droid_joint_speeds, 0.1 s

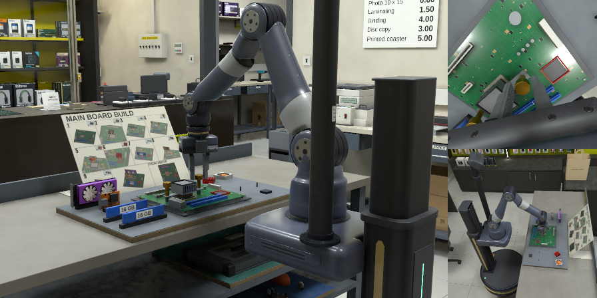R joints -2 35 92 0 53 -153, 496 14 93, -1 0 -100, -43 -90 0, 31. Torso joints 533. Base. Camera -766 1138 469, 71 -69 -17, -70 -72 0

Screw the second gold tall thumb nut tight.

[0.01, -0.01, -0.01, 0.01, 0.04, -0.34, 0.83, 0.000, 0.000, 0.000, 0.00]
